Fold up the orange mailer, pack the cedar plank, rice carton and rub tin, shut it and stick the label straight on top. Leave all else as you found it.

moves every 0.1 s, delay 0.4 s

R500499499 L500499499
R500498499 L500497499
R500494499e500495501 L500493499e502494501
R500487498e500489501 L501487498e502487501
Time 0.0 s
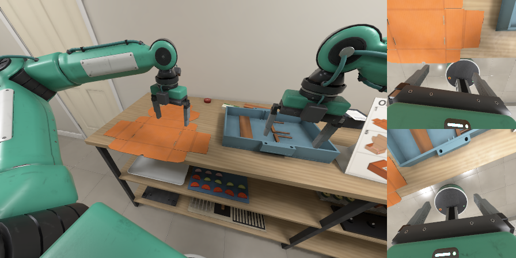C538 R575563319500600500591500459110e644523258 L488569351500600500591500459110e397528333 E524538

R500481498e500483501 L501482498e502482501
R500477498e500480501 L500477498e502480501
R500473499e499478501 L500473499e502478501
R500475499e499479501 L500475499e502478501
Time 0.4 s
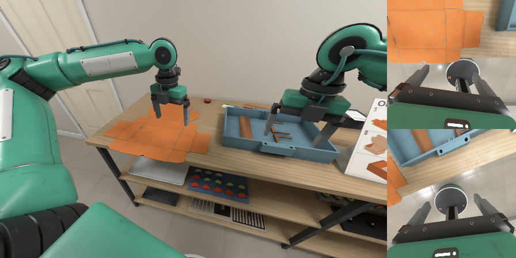C538 R574562319500600500591500459110e643522258 L488568351500600500591500459110e397527333 E524538

R501478499e500480501 L500478499e502479501
R501480499e500480501 L500479499e501479501
R500479498e500480501 L500478499e502479501
R500478498e500480501 L500477498e502479501
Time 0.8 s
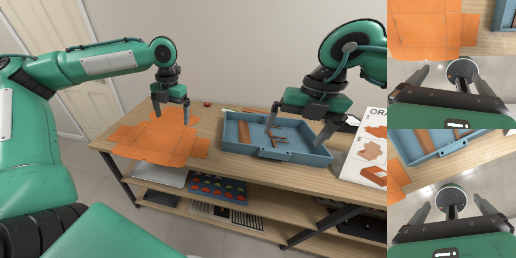C538 R574561319500600500591500459110e643522258 L488567351500600500591500459110e397527333 E524538

R500478498e500480501 L500478498e502479502
R500477499e500479501 L500477498e502478501
R500479499e500480501 L501479499e502479501
R500479499e500481501 L501479499e502480501
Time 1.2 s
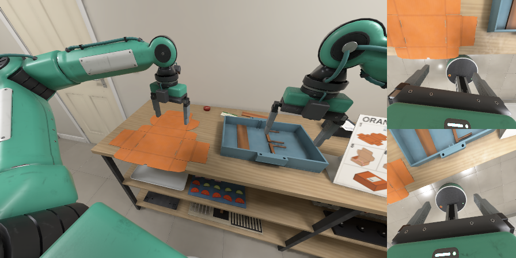C538 R574561318500600500591500459110e643522258 L488567351500600500591500459110e397527333 E524538

R501481498e500482501 L500481499e502481502
R501480498e500481501 L500479499e501480501
R500478499e500481501 L500478498e501479501
R500479499e500481502 L500479498e502480501
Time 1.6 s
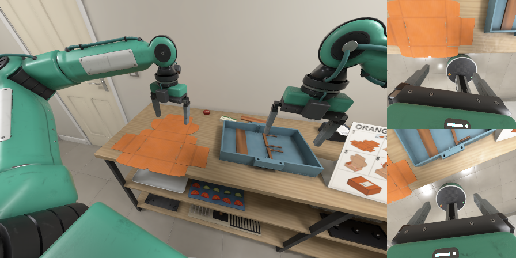C538 R574561319500600500591500459110e643522258 L488567351500600500591500459110e397527333 E524538

R500479498e500481501 L500479498e502480502
R500481498e500481501 L500480499e502480502
R500483499e501482501 L501483499e501480502
R500489499e501488501 L500489498e501486501
